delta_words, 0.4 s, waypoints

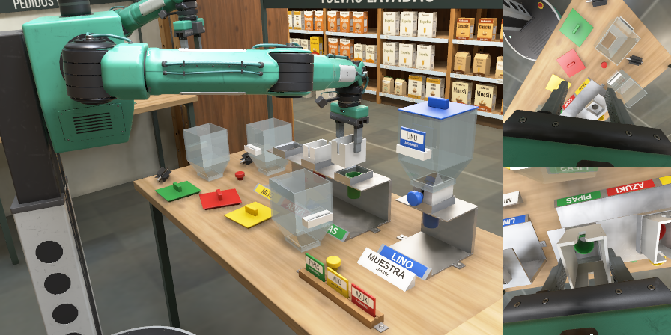R 246 466 1328, -1 100 1, -53 -1 85, 59. L -216 224 1652, 0 100 0, 49 0 87, 60. Base. Camera 710, -3 36 93, 100 8 0

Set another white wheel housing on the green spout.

R right 11 down 9 near 3 tipaway 0 close 10 L right 0 B500500500
